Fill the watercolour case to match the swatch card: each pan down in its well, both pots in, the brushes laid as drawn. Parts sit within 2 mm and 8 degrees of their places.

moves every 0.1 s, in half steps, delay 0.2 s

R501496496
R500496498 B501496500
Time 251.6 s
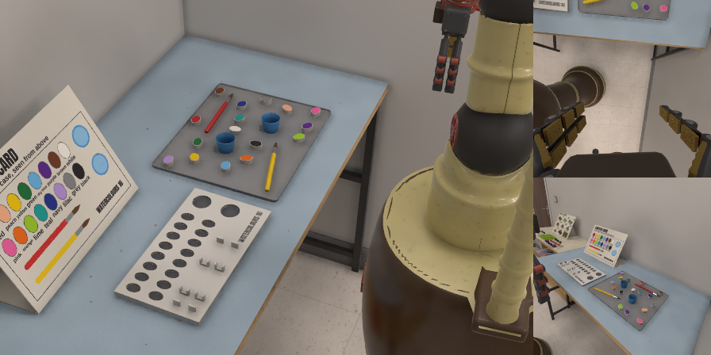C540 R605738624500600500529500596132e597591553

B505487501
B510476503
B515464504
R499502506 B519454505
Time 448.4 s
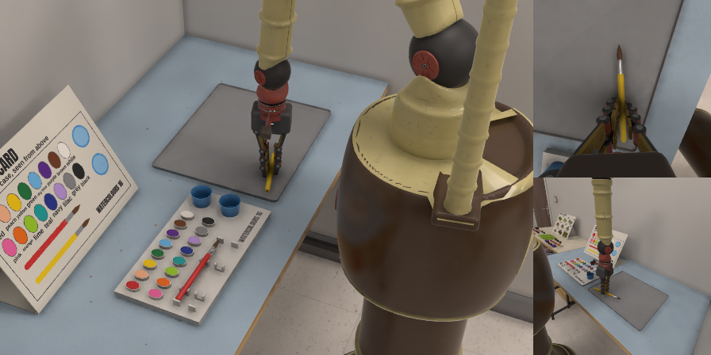C540 R509811632500600500599500486011e524638617

R501496496500500500497
R501496496500500500497
R502498498500500500497
R502494498500500500497
R502482498500500502497
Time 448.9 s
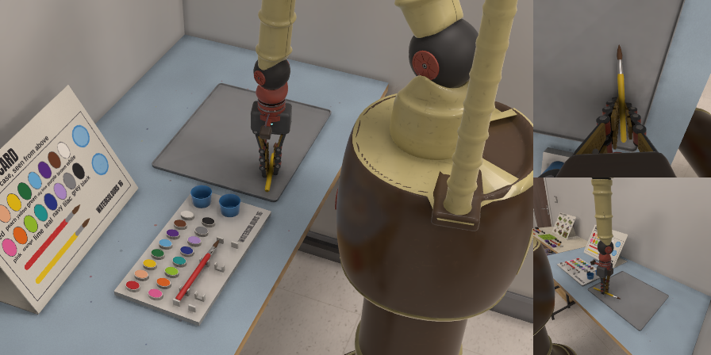C540 R509811632500600500599500486011e524638617

R499466496502500502497
R494448480502502500497
R489440457500502500497
R477448426500504500497
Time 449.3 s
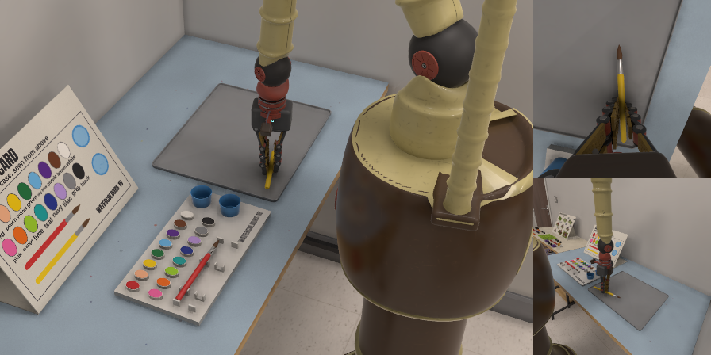C540 R509806631499600500599501486011e525632614

R466464399498508500504
R461480384498510500500
R460490379498512500500e456494415
R460496377498512500500e460500410
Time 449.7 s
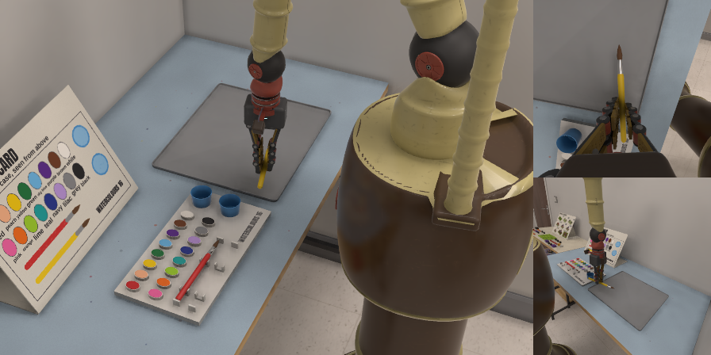C540 R503797614500600501598501481011e519624599

R460496379498512500500e462502408
R460496379498512502500e464504409
R460498379498514502500e468506408
R460500379498514502500e473508406
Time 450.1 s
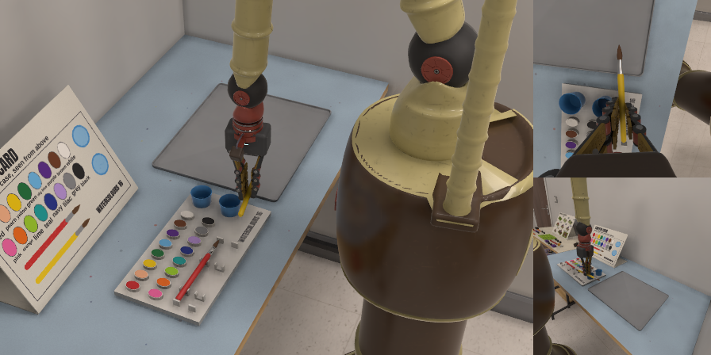C540 R493796588500600501596500473011e511623579

R460498379498512500500e481508404
R460498379498512500500e485512407
R459502381498512502500
R464512390498510502500
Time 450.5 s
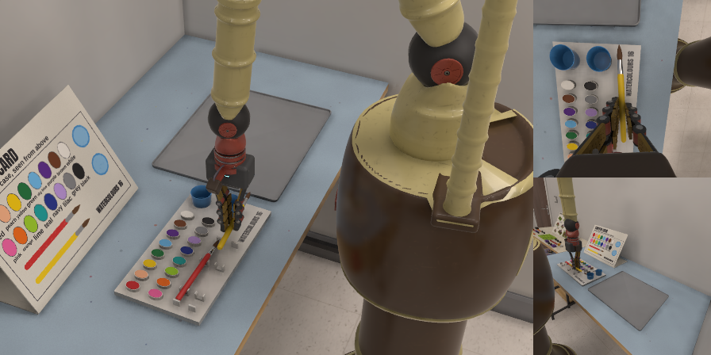C540 R484796562500600501593500464011e507624558

R469518406498506502500
R478522438
R490522469
R500514490
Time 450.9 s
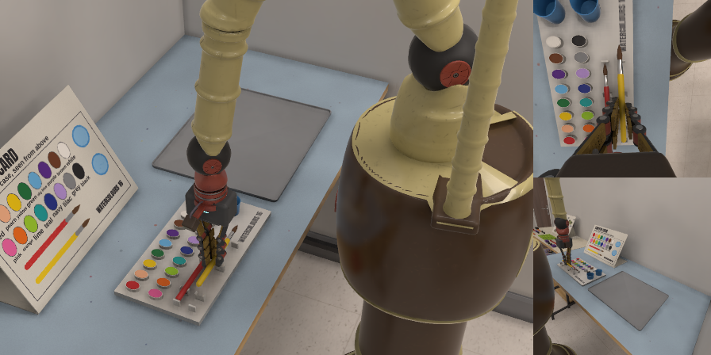C540 R477799540500600501591501458011e504629543

hold
R502498500
hold
hold
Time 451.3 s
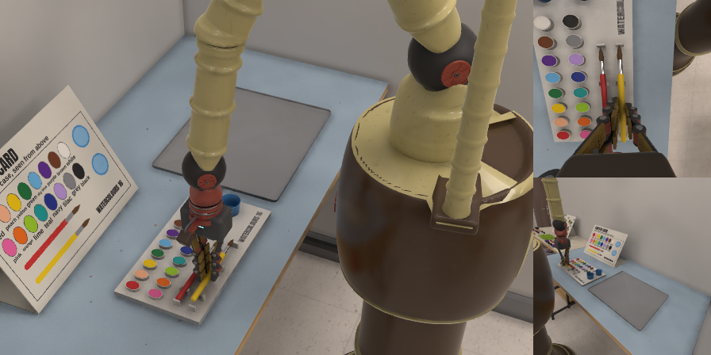C540 R476802538500600500591501458011e503631542

hold
hold
R503496505
hold
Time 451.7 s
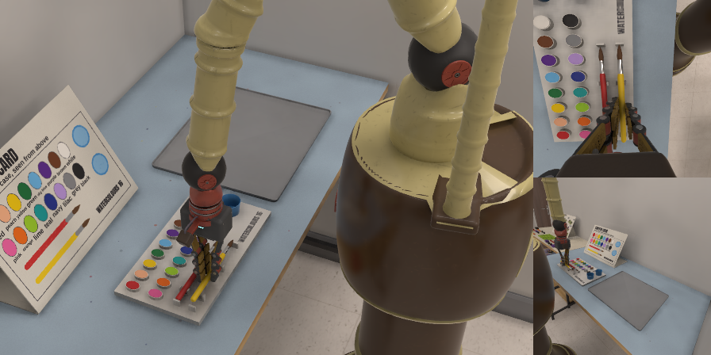C540 R476802537500600500591501458011e503631542

hold
hold
R502506500
R502514500
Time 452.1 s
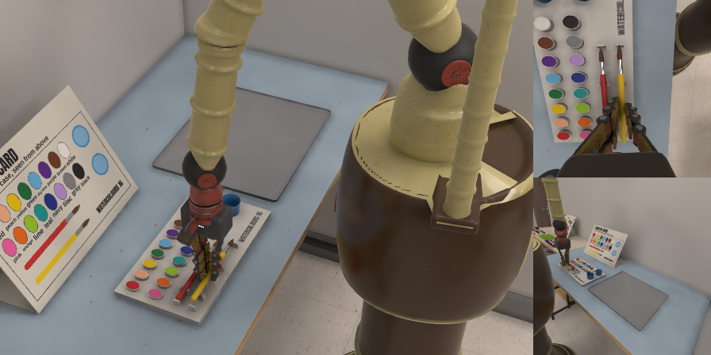C540 R476802538500600500591501458011e503631542

R502514500
R502510502
R502508502
R502506502
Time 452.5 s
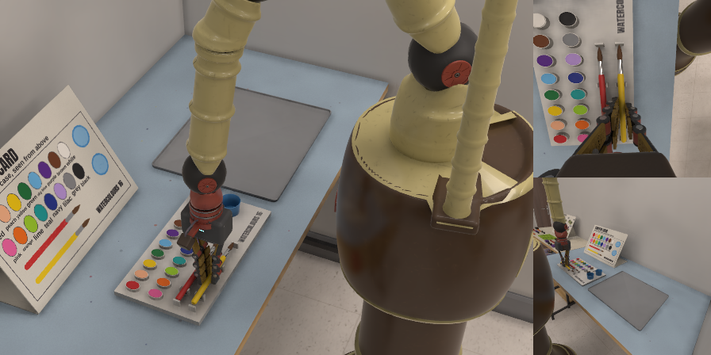C540 R476805538500600500591500458011e501634542

R502502500
hold
hold
R502496500
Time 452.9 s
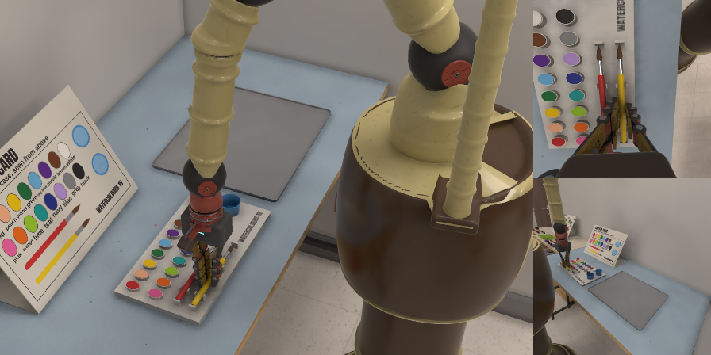C540 R476807538500600500591501458011e501635542

hold
hold
hold
R502496502500500500512
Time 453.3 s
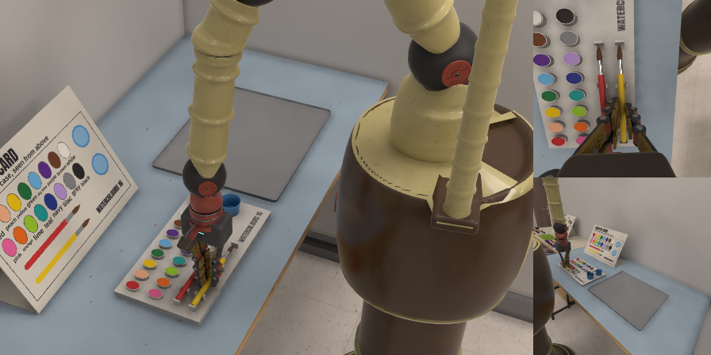C540 R476807538500600500591500458011e501635542

hold
hold
hold
hold
R504498501
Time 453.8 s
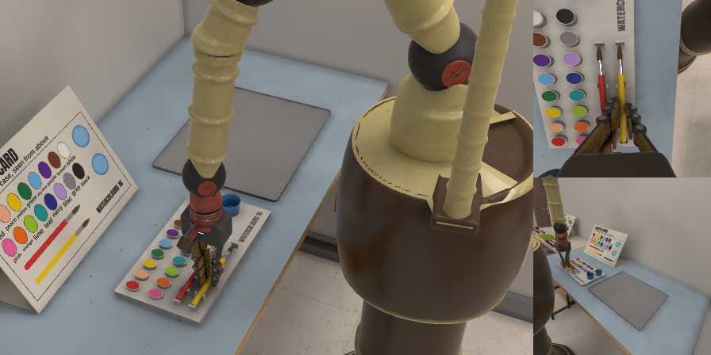C540 R476807538500600500591500458018e501635542

R504494501
R504482501
R502460500
R502434502
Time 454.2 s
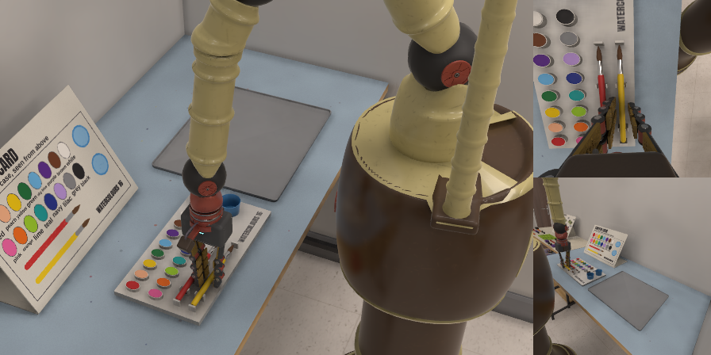C540 R476805538500600500591500458023e501634542

R501410506500500500540
R501392515500500500540
R497394526498500500540
R490416539498500498540
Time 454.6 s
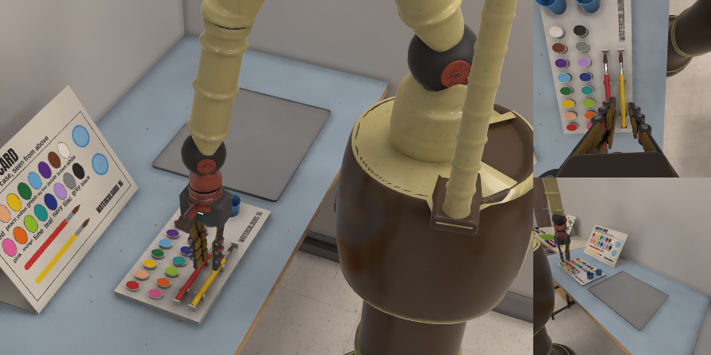C540 R475788539499600500591501458023e511619544

R485444554500500498540
R480474567500500498540
R482494568500500498540
R487502550
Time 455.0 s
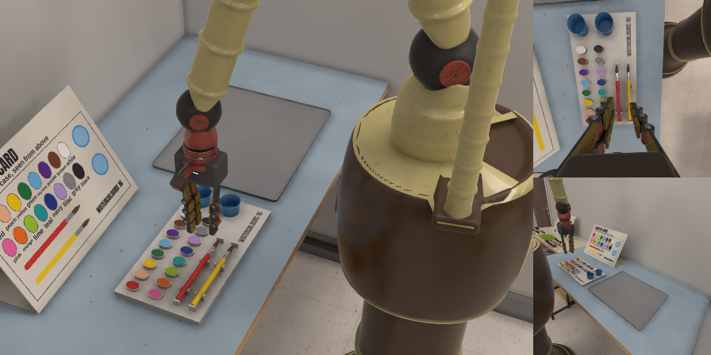C540 R472775550499600499591500458038e516610553

R494502529
R501500513
hold
hold
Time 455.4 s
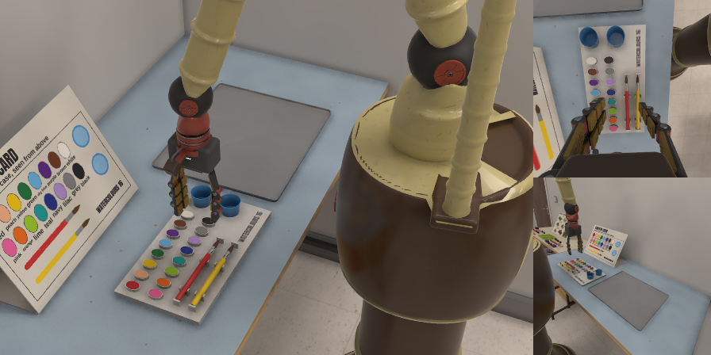C540 R470776557500600499591500458070e515611557

hold
hold
hold
hold
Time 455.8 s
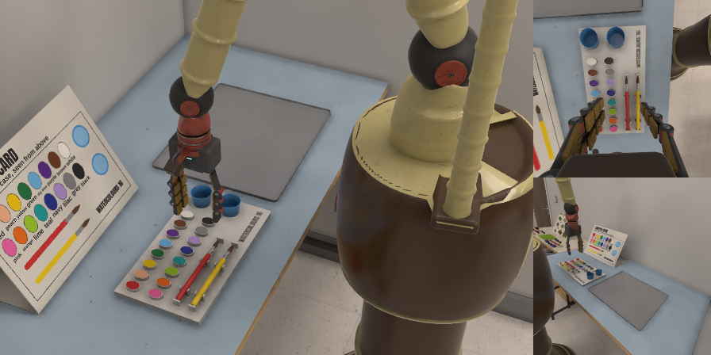C540 R470776557500600500591500458070e515611557

hold
hold
hold
hold
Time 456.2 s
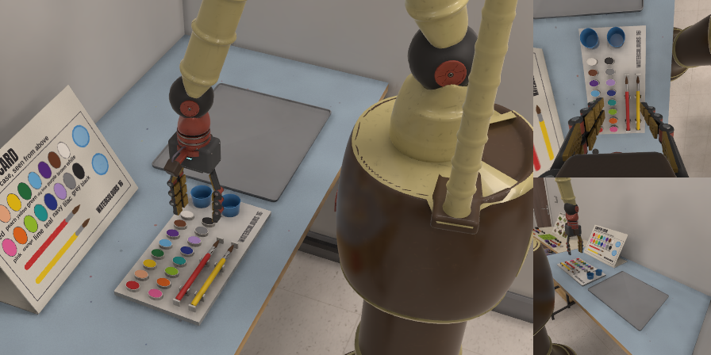C540 R470776557500600500591500458070e515611557

hold
hold
hold
hold
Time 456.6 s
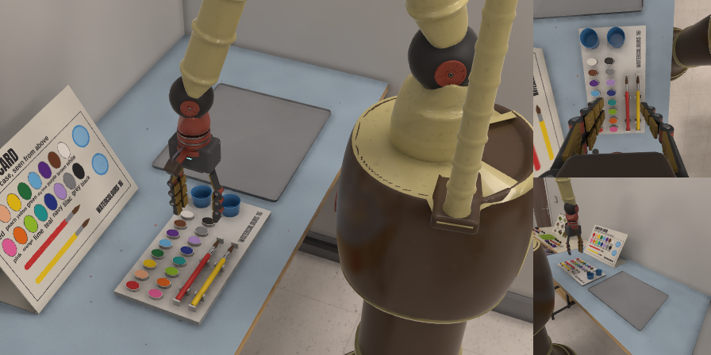C540 R470776557500600500591500458070e515611557

done
